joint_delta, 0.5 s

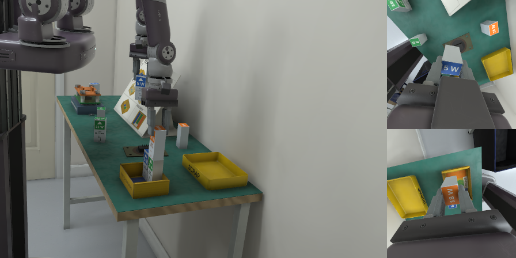R joints -1 21 55 91 -31 13 -80, 384 -209 995, 4 -11 -99, -93 -36 1, 32. L joints -5 14 33 125 0 7 75, 311 165 1070, 1 0 -100, 94 -33 1, 41. Torso joints 896. Base. Camera 387 -1313 1367, 8 95 -31, 99 -6 10

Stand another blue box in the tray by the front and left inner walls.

R494550544415448495553498 L500500500500500500501497 B500500500
